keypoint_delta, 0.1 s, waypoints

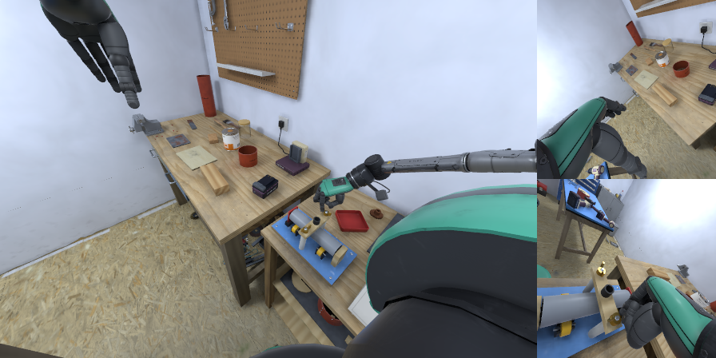R 196 483 436, -17 98 0, -98 -17 4, 0, tips 21 44 80, 18 45 123, 7 44 74, -10 40 66, -22 39 60. L -240 79 344, 0 100 0, 50 0 -87, 96, tips 15 12 123, 21 -106 124, 4 -106 125, -13 -107 122, -28 -104 102. Base. Head -30 38. Camera 623, 0 62 78, 100 -1 0

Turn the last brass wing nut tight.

R530500505500500500500500500t500500500i500503501m500500500r500500500l500500500 L502500500499501501499501501 B500500500 E500500
